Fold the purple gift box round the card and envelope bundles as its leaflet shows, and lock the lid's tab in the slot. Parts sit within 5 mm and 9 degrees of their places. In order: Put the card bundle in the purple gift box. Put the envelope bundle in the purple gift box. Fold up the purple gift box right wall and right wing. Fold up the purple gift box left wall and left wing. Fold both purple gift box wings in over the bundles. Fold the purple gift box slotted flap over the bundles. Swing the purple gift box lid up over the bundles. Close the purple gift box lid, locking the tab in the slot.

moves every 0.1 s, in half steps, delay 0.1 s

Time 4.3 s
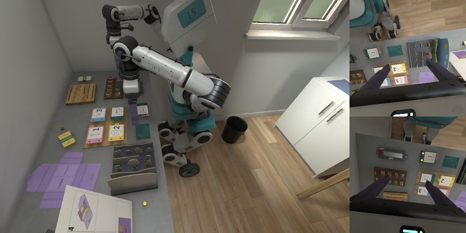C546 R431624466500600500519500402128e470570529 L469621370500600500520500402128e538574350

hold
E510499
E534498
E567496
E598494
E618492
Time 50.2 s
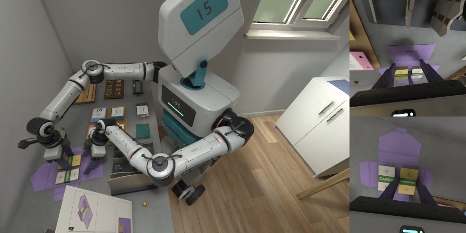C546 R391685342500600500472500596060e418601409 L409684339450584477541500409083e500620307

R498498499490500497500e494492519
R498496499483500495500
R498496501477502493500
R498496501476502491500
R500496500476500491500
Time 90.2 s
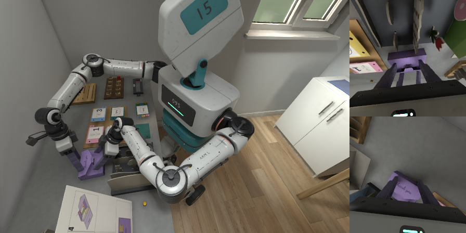C546 R407677336515597481441524577070e415600421 L423676341444581484528500404076e508615294

R507502504500466500500
R507502504500468500500
R499504502502480501500
R492506498
R488506497
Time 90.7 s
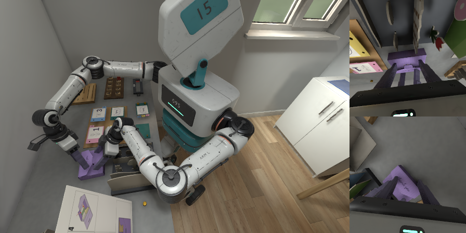C546 R409677337519597486421524557070e415601418 L423676341444581484528500404076e508615294

R488504497
R488504497
R490506497501500502500
R496504499503500503500
R500502500503500505500
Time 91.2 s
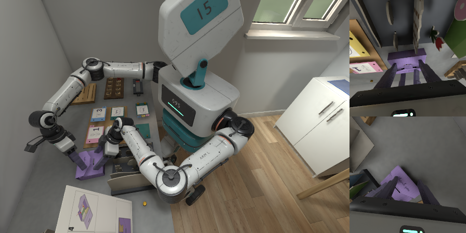C546 R406678336519597487421523557070e416602416 L423676341444581484528500404076e508615294

R502502499503500505500
R504504499505500506500
R504504499505500506500
R506504500505500506500
R504502501
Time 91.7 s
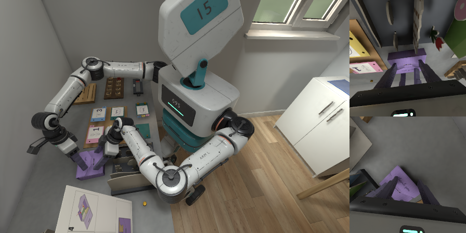C546 R407678337514599490420517558070e416600415 L423676341444581484528500404076e508615294

R502502501501500502500
R504502501
R504502501
R504500501501502498500
R504500501
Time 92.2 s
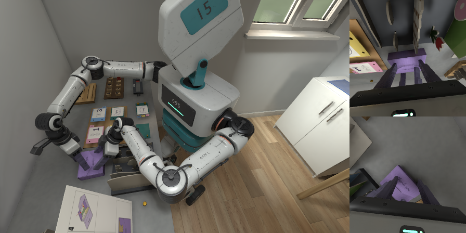C546 R409678337511599492420514558070e416599415 L423676341444581484528500404076e508615294

hold
hold
R500502500
hold
hold
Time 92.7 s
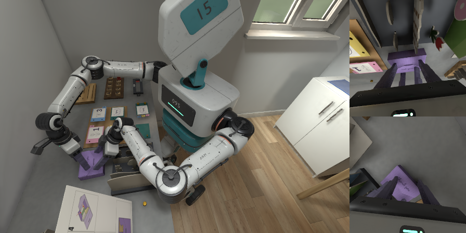C546 R409678337512599492420515558070e416599415 L423676341444581484528500404076e508615294

hold
hold
R500502500
R500502500501500502500
R500504500503500505500
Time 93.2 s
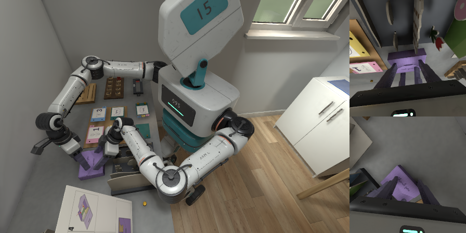C546 R409678337512599492420514558070e416599415 L423676341444581484528500404076e508615294

R500504500505500506500
R500504500505500506500
R500504500503500503500
hold
hold
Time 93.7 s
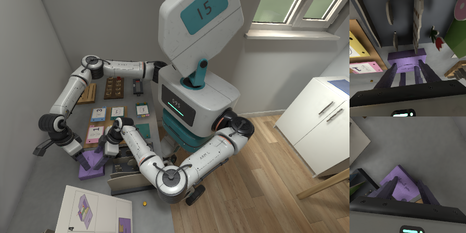C546 R409678337507600494419509559070e417598414 L423676341444581484528500404076e508615294

R498490499 L503504497
R496474499502500501540 L505488497501500498534
R495452496 L511464499501500498500
R497438497500500500500 L517444505
R498432499 L525434507
R502432501 L529434508e509458490
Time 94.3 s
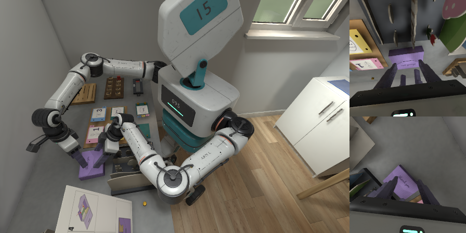C546 R409669337507600495419509559078e418594414 L426669341445582484527500404084e509611292

R504442501 L529444508
R504456501e508474500 L523458507
R502476501 L512478503
L504494501
hold
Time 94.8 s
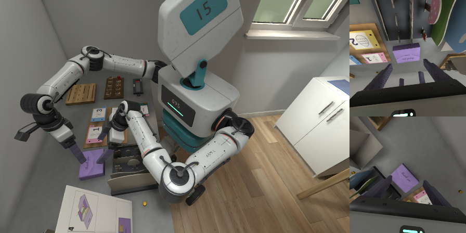C546 R409655337507600495419509559110e419587414 L432656343445582484528500404110e511603291

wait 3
R502500501
hold
L500500500
hold
hold
